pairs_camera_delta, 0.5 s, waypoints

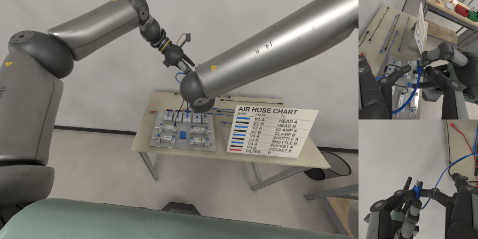R 74 -190 542, 4 -57 82, -27 79 56, 6, tips 0 -14 128, 23 77 145, 0 10 130, -23 86 142. L 60 -198 534, 72 57 39, -2 58 -82, 30, tips 0 25 145, 23 -102 129, 0 -23 147, -23 -102 129. Base. Head 6 49. Camera 1554, 0 -65 -76

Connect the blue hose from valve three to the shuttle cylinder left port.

R: position x=+0 y=+0 z=+1 rotation rx=-0.1 ry=+0.0 rz=+0.0 grip=-6 thumb thumb_x=+0 thumb_y=+6 thumb_z=-3 index index_x=+0 index_y=+1 index_z=+0 middle middle_x=+0 middle_y=-11 middle_z=-7 ring ring_x=+0 ring_y=+2 ring_z=-2 | L: position x=+0 y=+1 z=+1 grip=-9 thumb thumb_x=+0 thumb_y=-5 thumb_z=+0 index index_x=+0 index_y=+0 index_z=+0 middle middle_x=+0 middle_y=+5 middle_z=+0 ring ring_x=+0 ring_y=+0 ring_z=+0 | base forward=+0 left=+0 turn_left=+0.0 | head pan=+0.1 tilt=-0.1
